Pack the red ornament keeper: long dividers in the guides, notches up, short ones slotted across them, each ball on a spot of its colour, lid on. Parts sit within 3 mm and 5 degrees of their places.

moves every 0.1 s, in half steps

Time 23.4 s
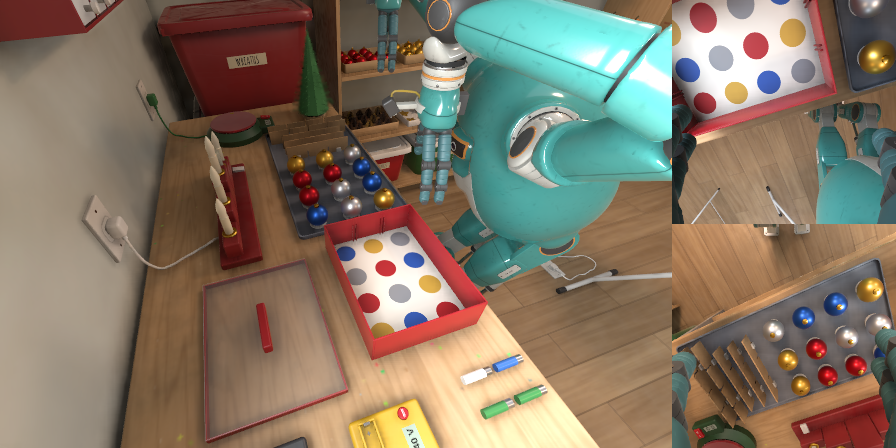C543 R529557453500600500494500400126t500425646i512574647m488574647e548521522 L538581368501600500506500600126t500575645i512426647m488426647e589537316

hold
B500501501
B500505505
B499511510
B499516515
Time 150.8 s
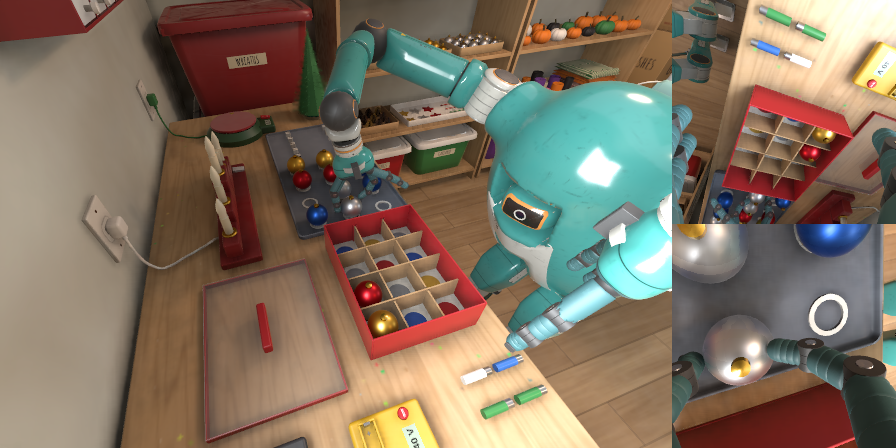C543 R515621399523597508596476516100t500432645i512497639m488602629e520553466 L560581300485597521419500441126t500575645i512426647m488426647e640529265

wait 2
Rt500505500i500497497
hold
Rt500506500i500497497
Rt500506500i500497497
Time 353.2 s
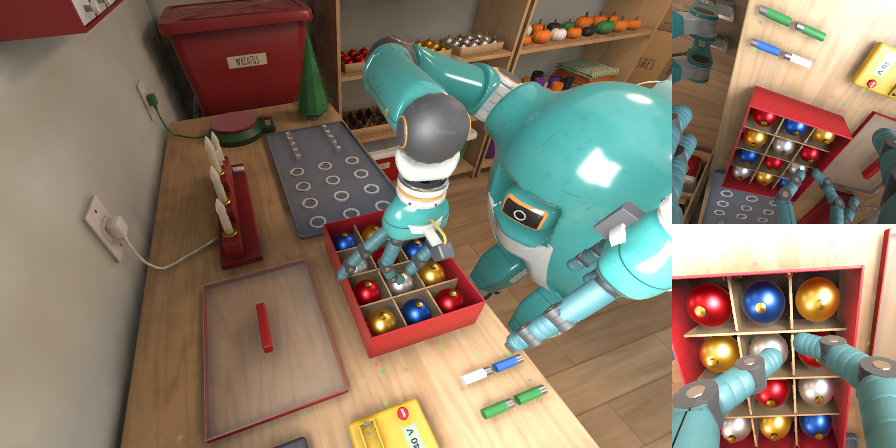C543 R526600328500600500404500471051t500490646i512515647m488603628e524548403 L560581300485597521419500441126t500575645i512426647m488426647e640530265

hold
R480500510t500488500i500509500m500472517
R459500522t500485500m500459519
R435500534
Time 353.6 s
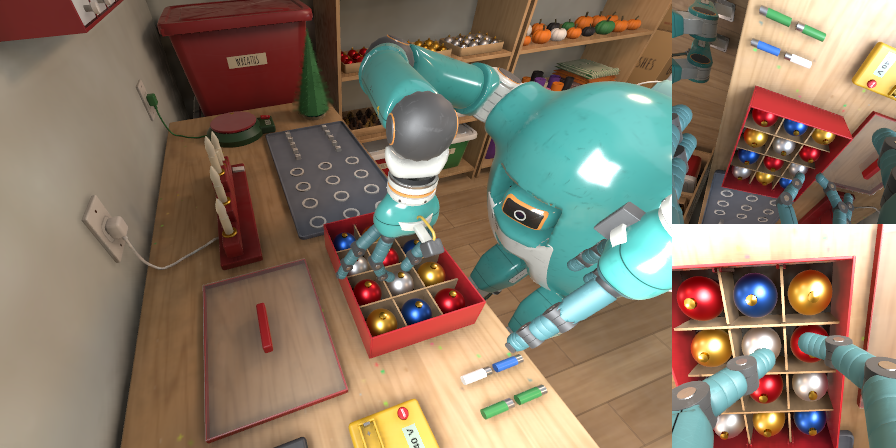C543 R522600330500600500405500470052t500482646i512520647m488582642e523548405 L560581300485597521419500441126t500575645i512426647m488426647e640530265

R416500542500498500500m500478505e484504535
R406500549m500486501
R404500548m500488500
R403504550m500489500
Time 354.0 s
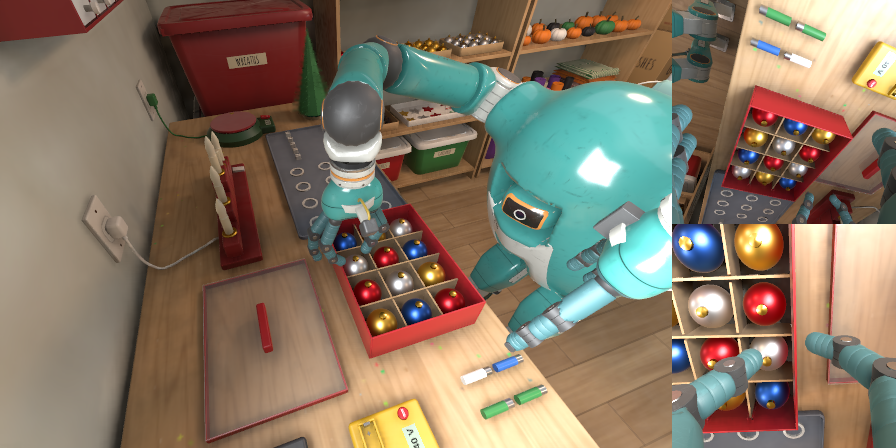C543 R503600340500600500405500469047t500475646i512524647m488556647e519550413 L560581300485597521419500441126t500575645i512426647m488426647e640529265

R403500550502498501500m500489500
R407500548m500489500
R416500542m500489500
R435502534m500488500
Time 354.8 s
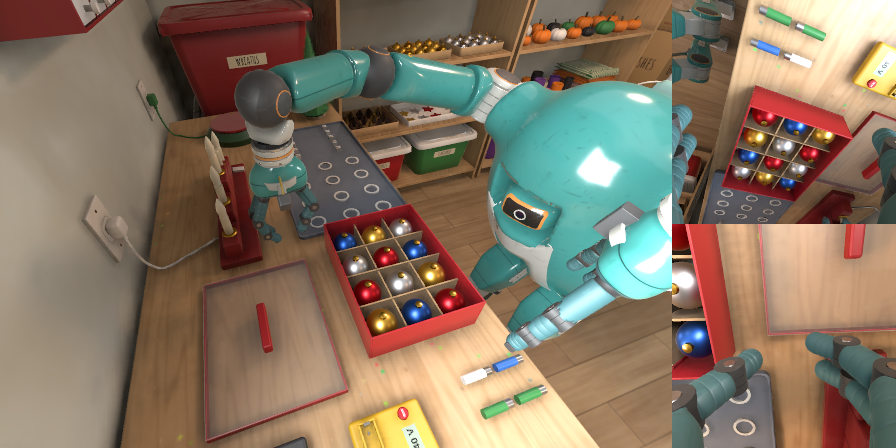C543 R477600353500600500405500468034t500475646i512524647m488529647e517554415 L560581300485597521419500441126t500575645i512426647m488426647e640529265

Rt500500499i500501500m500495500
Rt500499500i500501500
Rm500496500 B503504500
B508511500
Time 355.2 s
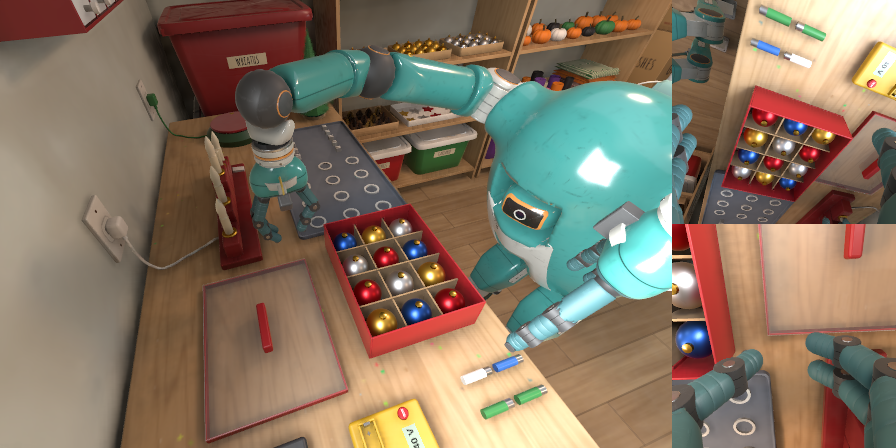C543 R477600353500600500405500468031t500475645i512524647m488525647e517554414 L560580300485597521419500441126t500575645i512426647m488426647e640529264

B514519500
R499502492500498500500 B519525500
B523529501
R498500499500500500500 B525532501
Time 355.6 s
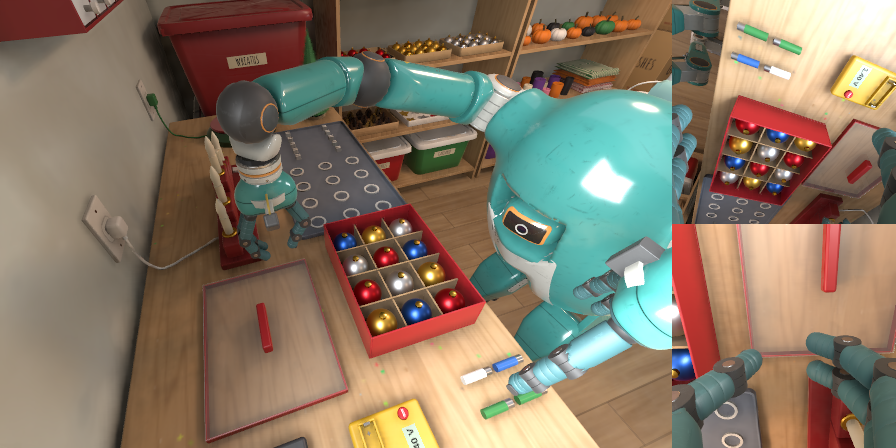C543 R472600341500600500405499468032t500475645i512524647m488524647e513554403 L556581287485597521419500441126t500575645i512426647m488426647e636529253

B525533500
B524531500
B521527500
B517521500
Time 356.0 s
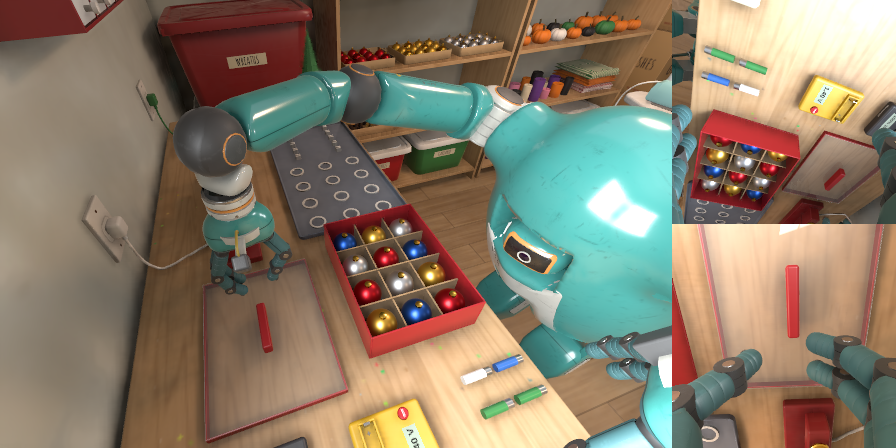C543 R466600324500600500405500468032t500475645i512524647m488524647e507554387 L550581271485597521419500441126t500575645i512426647m488426647e630529237

B511515500
B505507500
hold
hold
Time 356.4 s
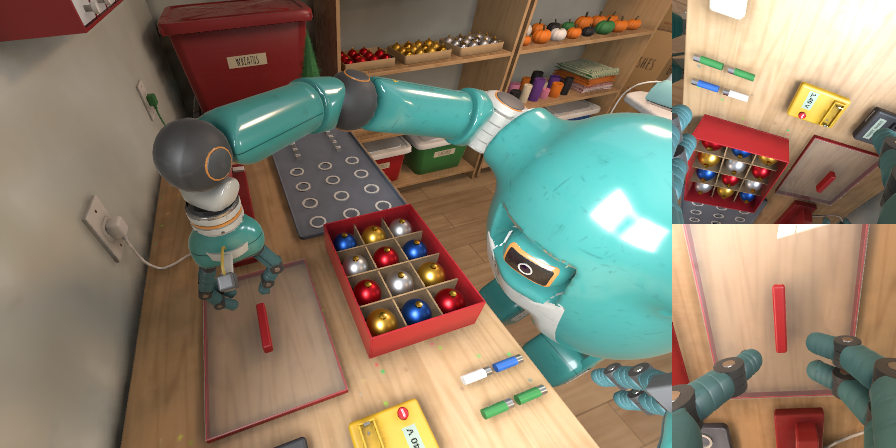C543 R465600319500600500405500468032t500475645i512524647m488524647e505554382 L548581266485597521419500441126t500575645i512426647m488426647e628529232

hold
hold
hold
hold
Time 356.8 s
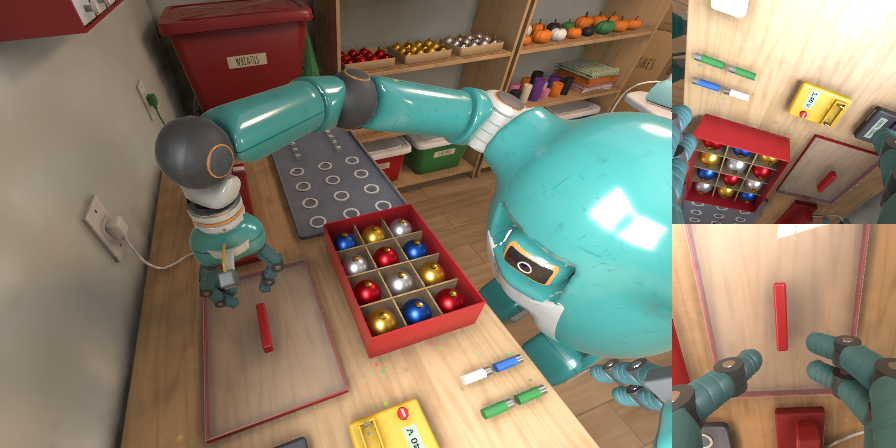C543 R465600320500600500405500468032t500475645i512524647m488524647e505554382 L548581267485597521419500441126t500575645i512426647m488426647e629529232

hold
R500520500
R501544498
R501568498
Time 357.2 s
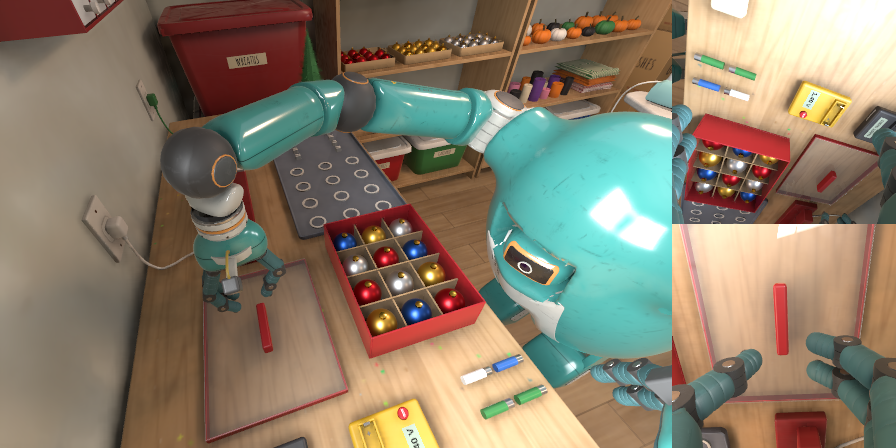C543 R465605320500600500405500468032t500475645i512524647m488524647e504557383 L549581267485597521419500441126t500575645i512426647m488426647e629529232

R500576500
R500568500
R501548498
R501524498
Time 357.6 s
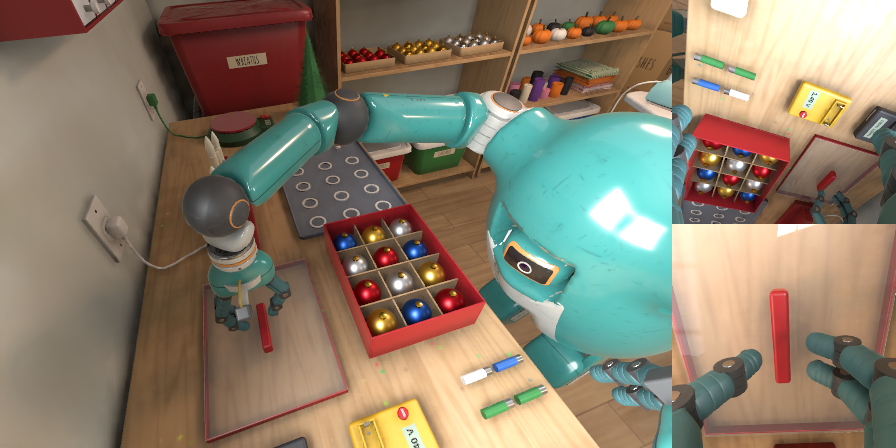C543 R465617320500600500405500468032t500475645i512524647m488524647e502564385 L548581267485597521419500441126t500575645i512426647m488426647e629529232

hold
hold
R502512501501502498500
R504522501
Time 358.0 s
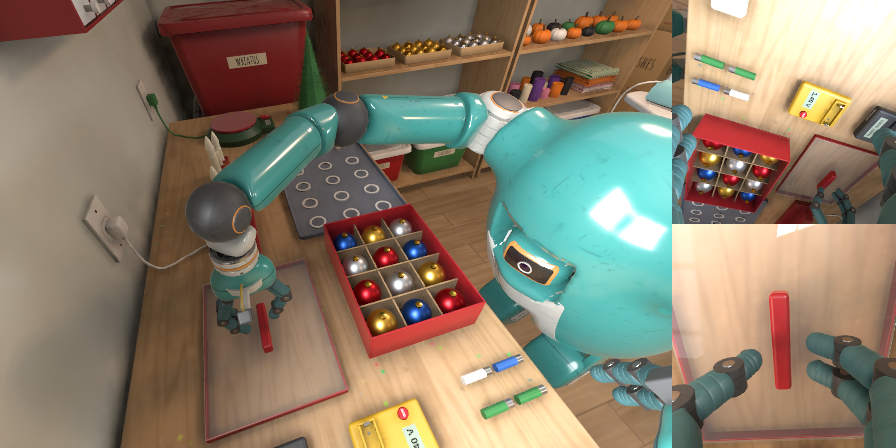C543 R465620320500600500405500468032t500475645i512524647m488524647e502565385 L548581267485597521419500441126t500575645i512426647m488426647e629529232

R504528501e499504504
R502524501e499502504
R500522500e499510504
R500522500
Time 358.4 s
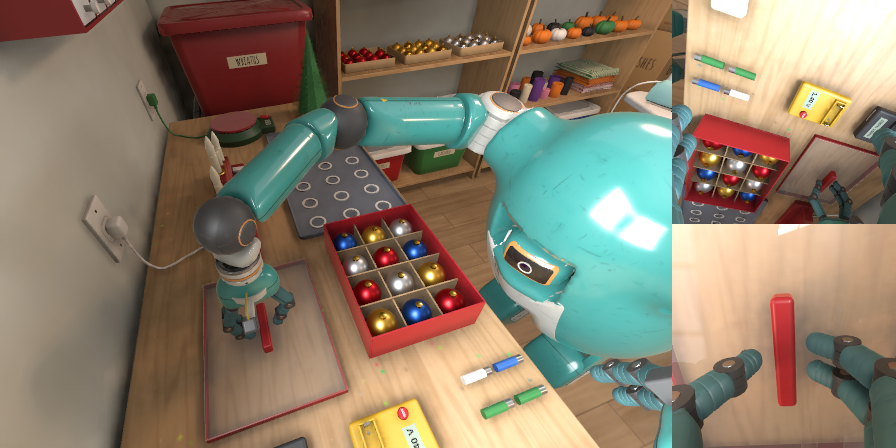C543 R466626320500600500405500469032t500475645i512524647m488524647e501566386 L548581267485597521419500441126t500575645i512426647m488426647e629529232

hold
R500504500
R500500500
hold
Rt500504500i500496500m500496500
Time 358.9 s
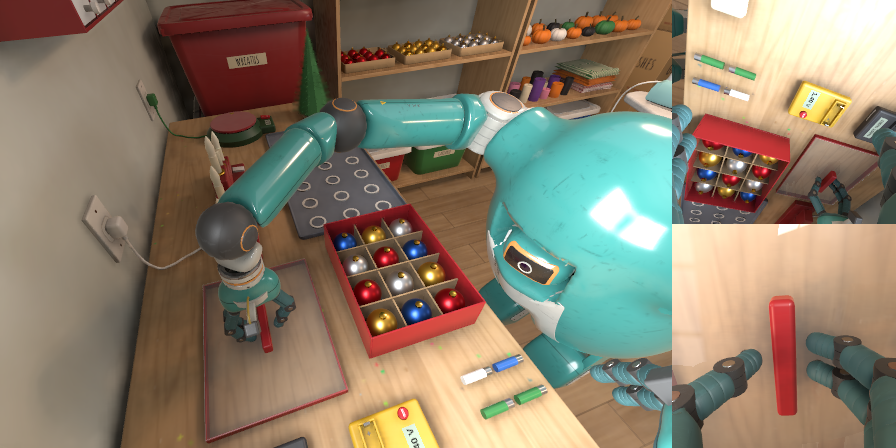C543 R466627320500600500405500469031t500475645i512524647m488524647e501567386 L548581267485597521419500441126t500575645i512426647m488426647e629529232

Rt500505500i500495500m500495500
Rt500505500i500495500m500495500
Rt500505500i500495500m500495500
Rt500505500i500495500m500495500
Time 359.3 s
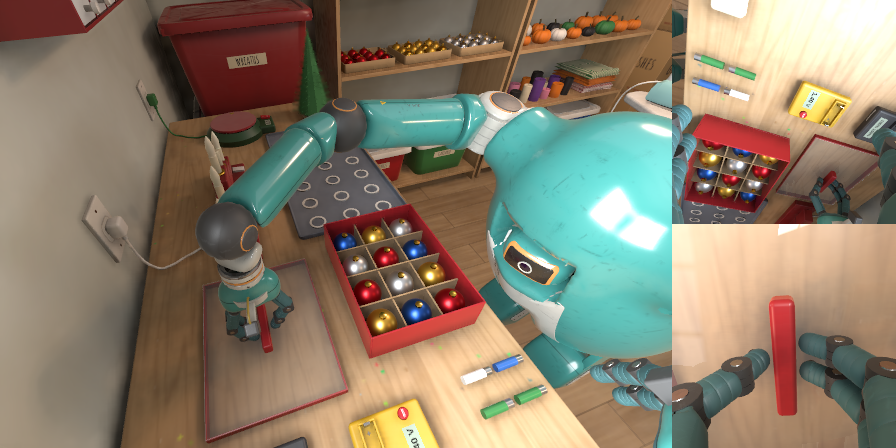C543 R466627320500600500405500469019t500482645i512518647m488518647e501567386 L548581267485597521419500441126t500575645i512426647m488426647e629529232

Rt500505500i500495500m500495500
Rt500505500i500495500m500495500
Rt500505500i500499500m500495500
Rt500503499i500497499m500497499
Rt500509496i500492497m500493497
Rt500514493i500488495m500488495
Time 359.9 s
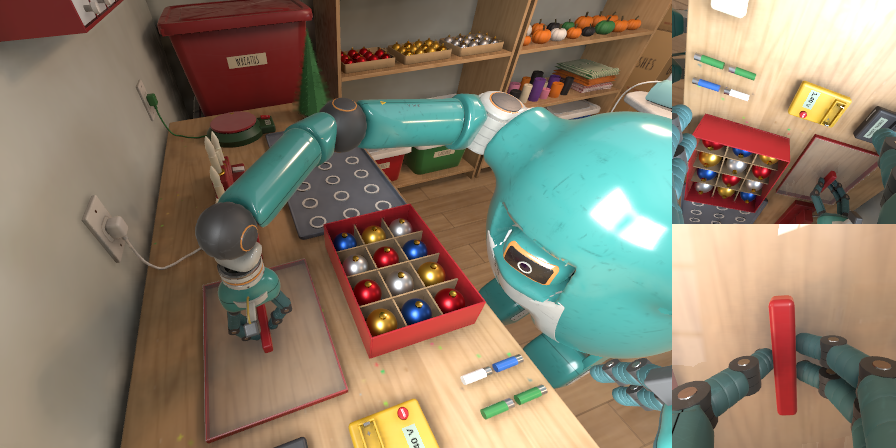C543 R466627320500600500405500469011t500486645i512515647m488514647e501567386 L548581267485597521419500441126t500575645i512426647m488426647e629529232

Rt500515493i500487495m500488495
Rt500516493i500487495m500487495
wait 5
R500498500
R500486500
R500472500
R500460500
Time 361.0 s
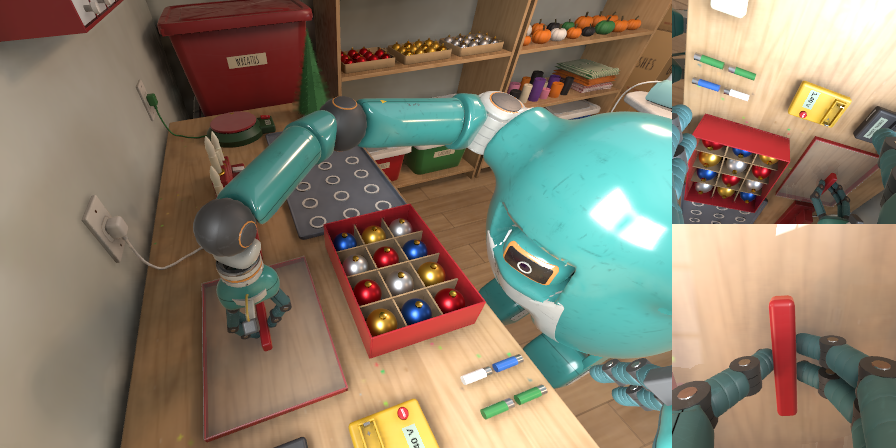C543 R466626320500600500405501469010t500486645i512514646m488514647e501566386 L548581267485597521419500441126t500575645i512426647m488426647e629529232

R500450500
R500428500
R508412503
R532416514e508450523 Le500500500
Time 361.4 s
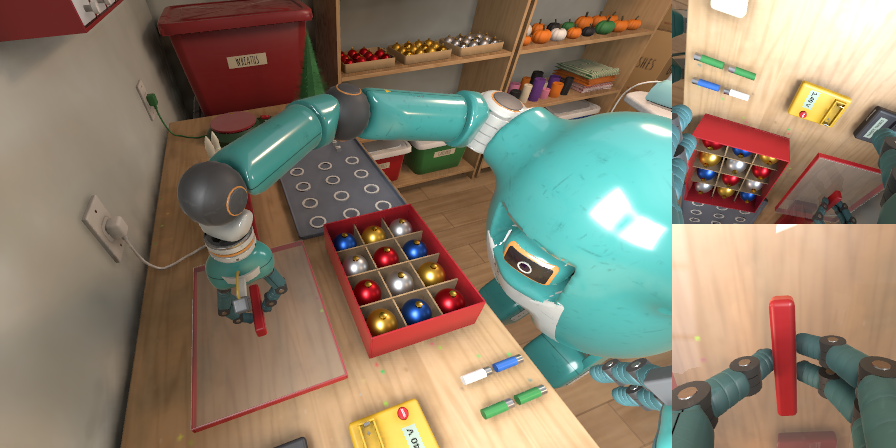C543 R466610320500600500405500469010t500486645i512514646m488514647e503560385 L548581267485597521419500441126t500575645i512426647m488426647e629529232

R558432526e503452550
R580460537501502498500e499468569
R593486542e498480576
R598498543e500484570
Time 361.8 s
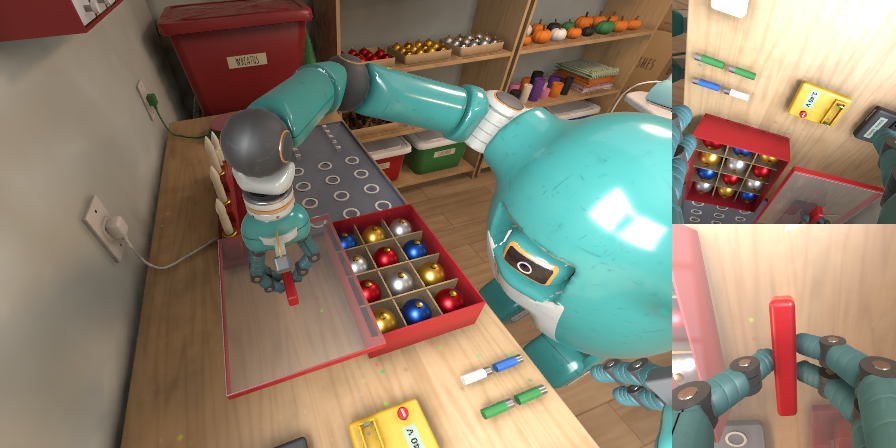C543 R482601327500600501405500469010t500487645i512514646m488514647e503552398 L548580267485597521419500441126t500575645i512426647m488426647e629529232

R598502543502500497500e503488560
R599498541502500497500e506486552
R599500544e508486546
R599500544502502497500e509486544
